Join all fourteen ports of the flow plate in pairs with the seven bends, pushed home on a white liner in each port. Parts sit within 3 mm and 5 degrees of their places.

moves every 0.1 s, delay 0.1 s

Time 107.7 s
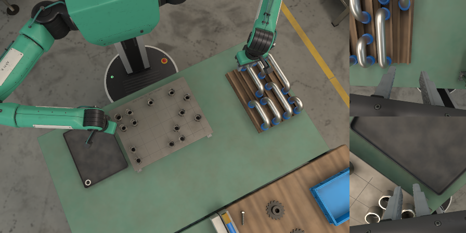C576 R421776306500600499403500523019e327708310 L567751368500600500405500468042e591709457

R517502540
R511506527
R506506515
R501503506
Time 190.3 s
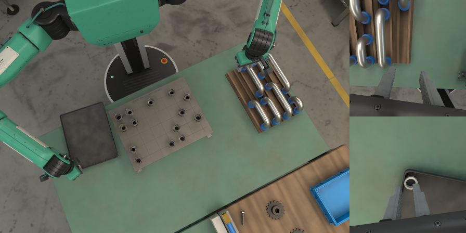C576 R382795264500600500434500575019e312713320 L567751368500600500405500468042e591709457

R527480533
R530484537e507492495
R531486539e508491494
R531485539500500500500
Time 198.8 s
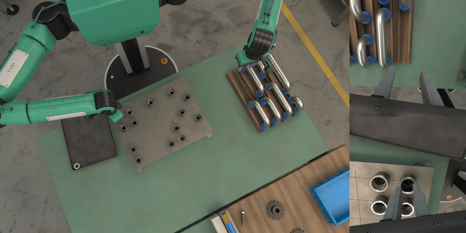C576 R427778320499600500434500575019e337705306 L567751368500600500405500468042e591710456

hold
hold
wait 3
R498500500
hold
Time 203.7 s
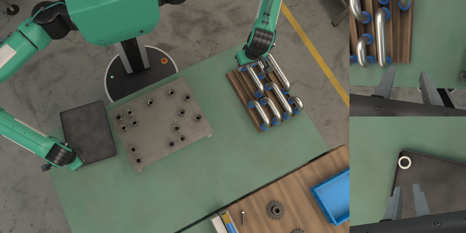C576 R387789275500600500434500575019e309711322 L567751368500600500405500468042e591709457

R532485537e512493491
R532486537
R532485537
R532486538
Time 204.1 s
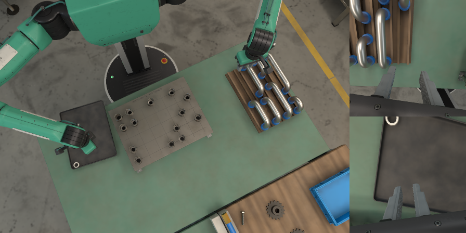C576 R401783291500600500434500575019e313708319 L567751368500600500405500468042e591709457

R533485537
R532486537500500500500
R532488537e530491483
R531493536 Le500499498
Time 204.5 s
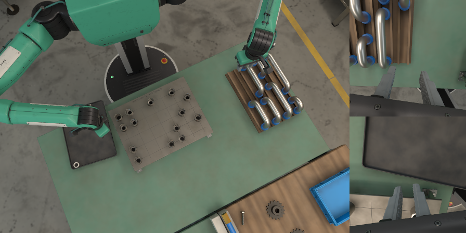C576 R415777307500600500434500575019e322706313 L567751368500600500405500468042e591709457

R529498534
R521503525
R512505515
R504504507
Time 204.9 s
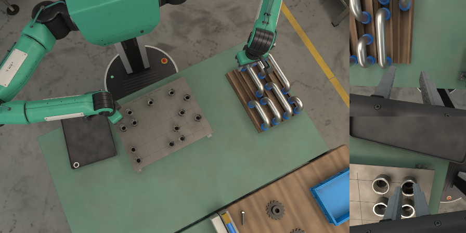C576 R427777319499600500434500575019e335705307 L567751368500600500405500468042e591709457

hold
R499500500
hold
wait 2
R493499495500500500516
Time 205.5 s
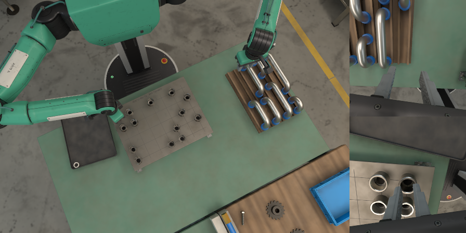C576 R427778320500600500433500575019e337706306 L567751368500600500405500468042e591709457

R487499489e487498506
R478500479e478498510
R469502470e468501515
R464506465e468503517
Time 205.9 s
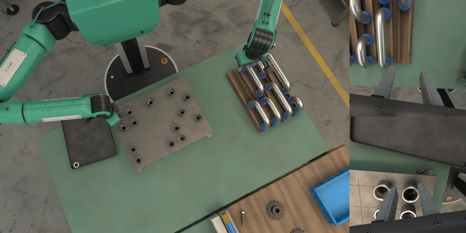C576 R422778315500600500433500575035e331705308 L567751368500600500405500468042e591709457

R464509464
R465510464
R464511464
R464511464
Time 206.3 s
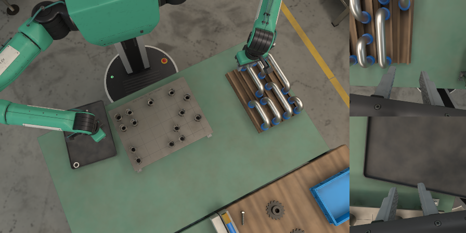C576 R407782299500600500433500575035e318707316 L567751368500600500405500468042e591709457

R464512464
R465512464e490502508
R465511464500500500500
R466510465
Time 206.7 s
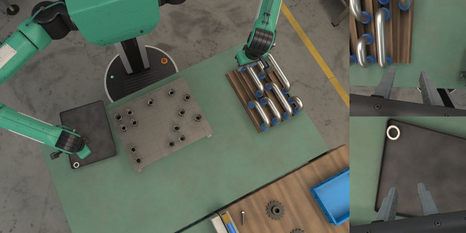C576 R392787282500600500433500575035e310710321 L567751368500600500405500468042e591709457

R468510468
R477506476
R485504486
R493501494
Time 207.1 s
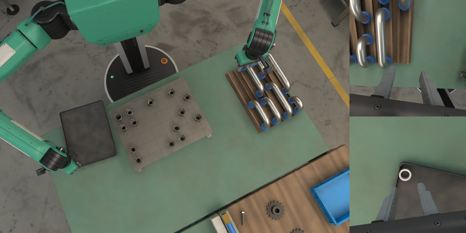C576 R379791268500600501433500575035e308711323 L567751368500600500405500468042e591709457

hold
hold
hold
hold
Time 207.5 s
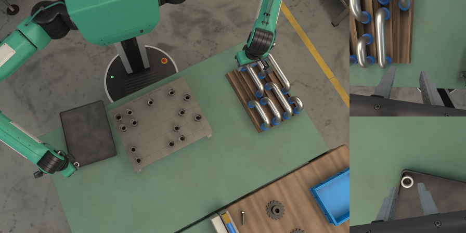C576 R377792266500600500433500575035e308712323 L567751368500600500405500468042e591709457

hold
hold
R501499501
hold
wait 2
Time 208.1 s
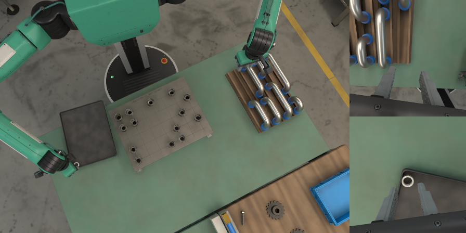C576 R378792266500600500433500575035e308712323 L567751368500600500405500468042e591709457

R498508501
R498515501
R499515500
R499511500
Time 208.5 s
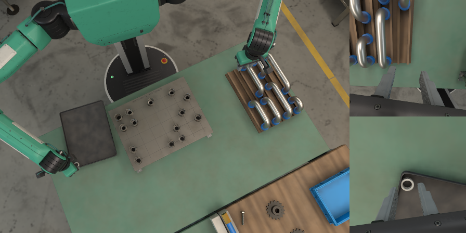C576 R377796266500600500433500575035e308713323 L567751368500600500405500468042e591709457

R499509501
R500507501
R500505501
R499505501500500500484
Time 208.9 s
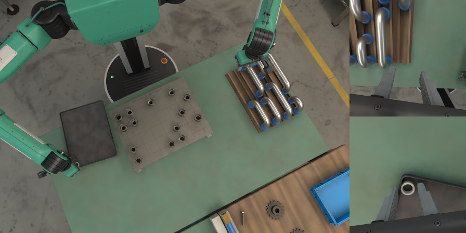C576 R377799266500600500434500575035e309714322 L567750368500600500405500468042e591709457

hold
hold
hold
R499504503
R500497504
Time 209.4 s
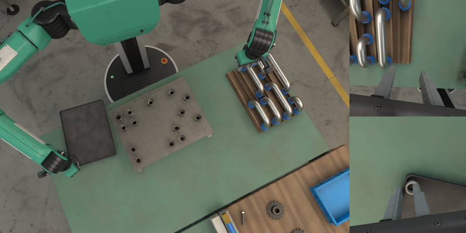C576 R378799266501600499434501575019e309714323 L567751368500600500405500468042e591709457

R503488507
R513479515e501490498
R523476526
R531479535
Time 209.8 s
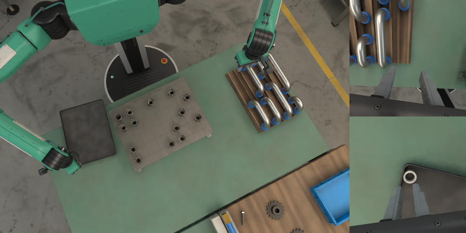C576 R382793271500600500434500575019e308712323 L567751368500600500405500468042e591709457

R535483539
R537484540
R537484539e517491487
R536484540 Le500502497
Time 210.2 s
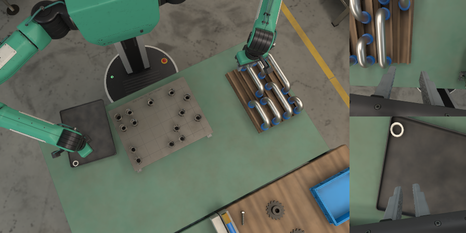C576 R397786288500600500434500575019e311710321 L567751368500600500405500468042e591709457

R537484541
R537484540
R537484540e532491481
R536489540e534491481
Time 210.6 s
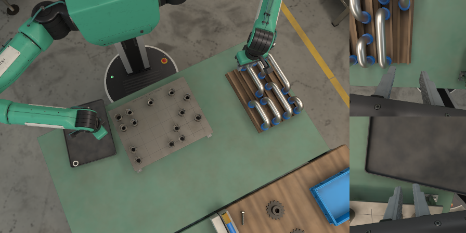C576 R413779305500600500434500575019e320707314 L567751368500600500405500468042e591709457

R534494537
R525500529
R516503519
R506503509
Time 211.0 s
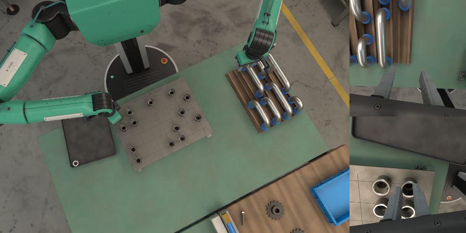C576 R426777319500600500434500575019e335704307 L567751368500600500405500468042e591709457

hold
R499500500
hold
hold
hold
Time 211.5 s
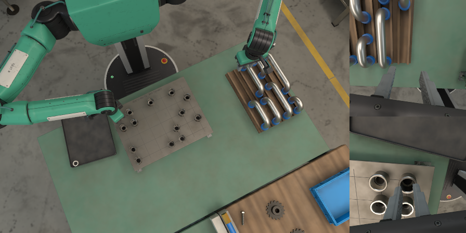C576 R428778321500600500433500575019e337705306 L567751368500600500405500468042e591709457

hold
R497500500
hold
hold
hold
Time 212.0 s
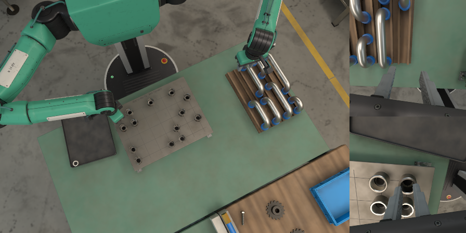C576 R427778320500600500434500575019e337705306 L567751368500600500405500468042e591709457

R494499496499500500516
R487499489
R477500479500500500500
R469501471
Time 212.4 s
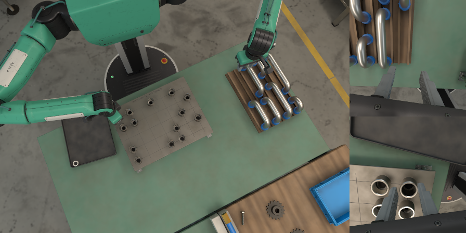C576 R425778318500600500433500575035e334705307 L567751368500600500405500468042e591709457

R465505467e468502517
R464509465e471503517
R464511465e475505516
R464511465e478505515
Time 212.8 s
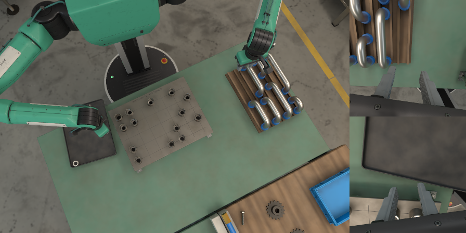C576 R411780303500600500433500575035e320706314 L567751368500600500405500468042e591709457

R464511465500500500500
R463511466
R463511465
R464511465
